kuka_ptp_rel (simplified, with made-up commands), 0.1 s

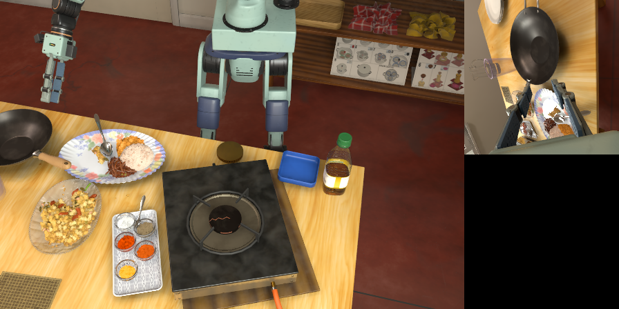R joints 75 52 -5 89 72 44 -40, 319 -590 141, 65 -17 -74, -74 4 -67, 50. Torso joints 386. Camera 1434 51 1113, -68 -5 -73, -7 100 0

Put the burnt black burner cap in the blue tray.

PTP_REL {A1 -1.43, A2 -2.51, A3 0.41, A4 2.32, A5 -1.21, A6 -0.43, A7 -1.73}
GRIP(52.2)
